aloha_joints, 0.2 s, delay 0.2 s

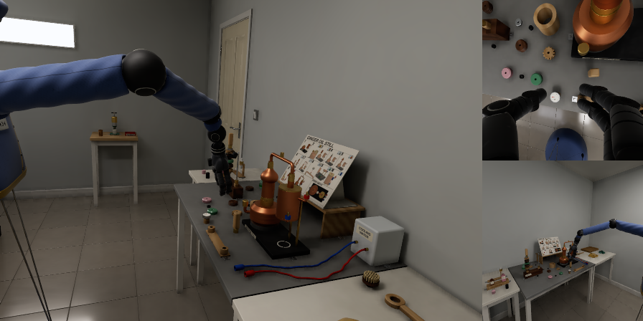R joints 105 22 -118 82 -52 13 -117, 957 -34 201, 20 23 -95, 6 -97 -23, 58, tips 0 -41 176, 15 39 178, -15 39 178. Torso joints 724. Base. Camera 544 -1336 656, 35 91 -23, 94 -34 7
[1.835, 0.376, -2.058, 1.427, -0.903, 0.219, -2.051, 0.38, 0.000, -0.041, 0.176, 0.015, 0.039, 0.178, -0.015, 0.039, 0.178, 0.724, 0.000, 0.000, 0.000]

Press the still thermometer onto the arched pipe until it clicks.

[1.818, 0.236, -2.142, 1.345, -0.953, 0.314, -2.254, 0.38, 0.000, -0.041, 0.176, 0.015, 0.040, 0.178, -0.015, 0.039, 0.178, 0.724, 0.000, 0.000, 0.000]
